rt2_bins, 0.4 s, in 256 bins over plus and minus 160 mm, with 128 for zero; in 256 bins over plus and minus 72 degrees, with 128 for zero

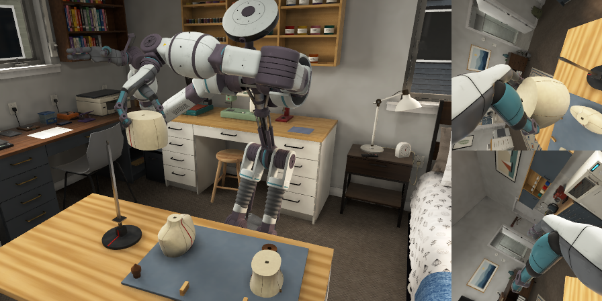R 604 -449 675, 87 49 6, 49 -87 2, 119, tips 21 -14 152, 30 130 154, 6 130 155. L 697 -7 492, 12 52 -85, -97 24 1, 104, tips 21 2 153, 30 -124 155, 5 -121 154. Camera 1344 821 754, -74 -57 -35, -60 80 -2

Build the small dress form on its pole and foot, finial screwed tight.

0 128 128 128 128 128 128 0 128 128 128 128 128 128 128 128 128 152 64 142 129 129 151 65 128 128 128 128 128 128 128 128 128
